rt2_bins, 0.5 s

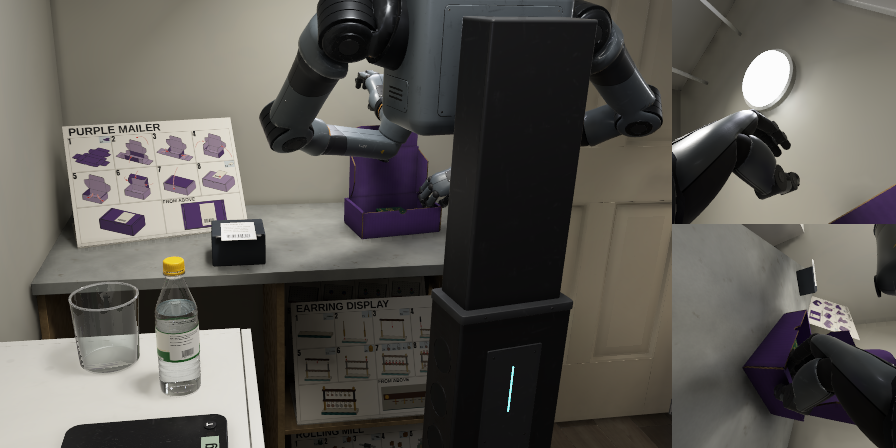R 520 -192 909, 61 1 -79, -1 100 1, 4, tips 18 39 122, 25 58 123, 6 59 122, -14 58 121. L 647 -50 1185, 94 2 -35, -35 1 -94, 35, tips 17 -21 124, 26 -73 125, 6 -72 124, -15 -73 121. Base. Camera -1048 625 1457, 89 -31 -33, -32 -95 2

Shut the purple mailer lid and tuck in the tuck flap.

0 128 128 128 128 128 128 255 128 128 128 128 128 128 128 128 128 128 128 128 128 127 100 127 123 125 162 128 128 128 128 128 128 128 128 128 128 128 128 128 128 128
